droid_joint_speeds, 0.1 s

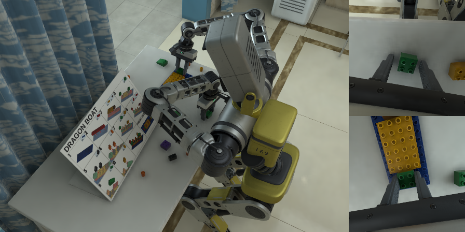R joints 98 65 -105 101 -76 72 -54, 441 -280 43, 2 26 -96, 100 -6 0, 31. L joints 97 -14 -103 103 93 -75 106, 226 -126 14, 0 1 -100, 19 98 1, 53. Torso joints 237. Base. Camera -128 811 1274, 30 -54 -79, -88 -48 0

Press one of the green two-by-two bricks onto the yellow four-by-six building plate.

[0.00, 0.00, 0.00, 0.00, 0.00, 0.00, 0.00, 1.00, 0.00, 0.00, 0.00, 0.00, 0.00, 0.00, 0.00, 0.52, 0.000, 0.000, 0.000, 0.00]
